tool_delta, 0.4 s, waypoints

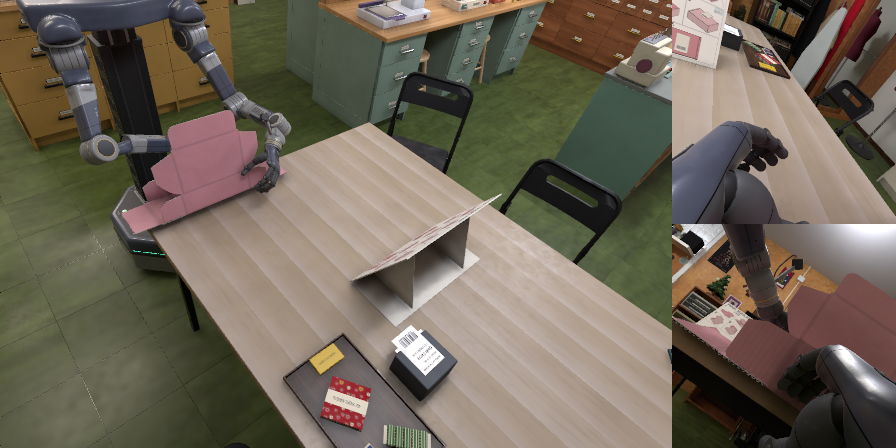R -335 1004 1214, 68 53 -51, 42 -85 -32, 50, tips 15 14 125, 21 79 125, 4 78 125, -12 79 122, -28 82 109. L -184 886 1042, -67 46 -58, -65 0 76, 69, tips 15 -6 124, 21 -89 126, 4 -89 125, -12 -90 122, -28 -91 109. Base. Camera 992, 8 71 70, 99 -11 0

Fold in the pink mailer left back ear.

R501501500501500500501t500500500i500501500m500502500r499502500l500500500 L471524525499468501503t500501500i500500500m500500500r500500500l500500500 B500500500
